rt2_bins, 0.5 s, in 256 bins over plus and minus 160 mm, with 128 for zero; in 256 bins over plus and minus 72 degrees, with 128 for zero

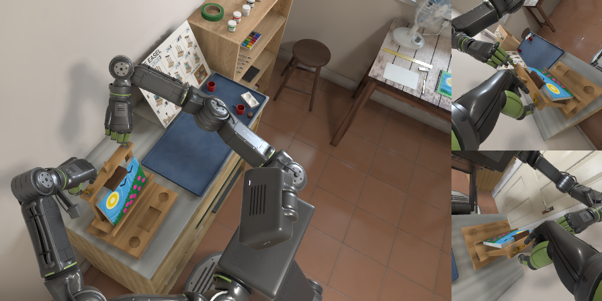R 549 -53 375, 16 13 -98, -63 78 0, 15, tips 15 26 125, 15 68 125, 7 43 74, -10 40 66, -22 39 59. L 532 135 376, 18 -2 -98, 12 99 1, 15, tips 15 -26 124, 15 -68 125, 6 -44 74, -10 -40 66, -21 -39 59. Base. Camera 49 358 1276, 19 -51 -84, -87 -49 10

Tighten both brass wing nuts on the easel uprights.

0 126 130 109 128 128 125 255 128 137 128 128 121 128 128 128 128 128 128 128 128 128 128 130 129 110 128 128 128 241 128 122 128 128 135 129 128 128 128 128 128 128 128 128 128 128 128 128
